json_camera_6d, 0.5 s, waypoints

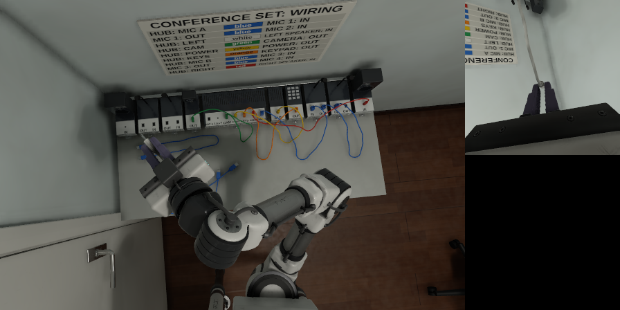R -146 -13 586, -58 -60 55, -75 65 -8, 10. Base. Camera 1319, 0 -13 -99
{"arm": {"position": [-0.146, -0.013, 0.586], "rotation": [0.312, 0.465, 0.828, -0.751, 0.655, -0.085], "gripper": 0.010}, "base": [0.000, 0.000, 0.000]}

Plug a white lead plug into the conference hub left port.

{"arm": {"position": [-0.146, -0.013, 0.586], "rotation": [0.312, 0.465, 0.828, -0.751, 0.655, -0.085], "gripper": 0.000}, "base": [0.000, 0.000, 0.000]}
